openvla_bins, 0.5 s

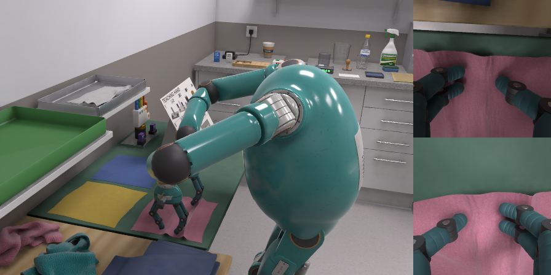R -72 214 1544, -2 93 36, 96 12 -25, 37, tips 0 -26 145, 12 28 146, -12 28 147. L -118 278 1374, 0 93 36, -96 -9 26, 36, tips 0 24 144, 12 -28 147, -12 -30 147. Base. Camera 776, 3 -93 -36

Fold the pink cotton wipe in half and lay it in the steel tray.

127 128 128 128 127 131 91 128 127 128 128 126 129 128 126 129 127 129 128 129 127 131 94 128 130 129 128 132 127 128 131 128 128 128 128
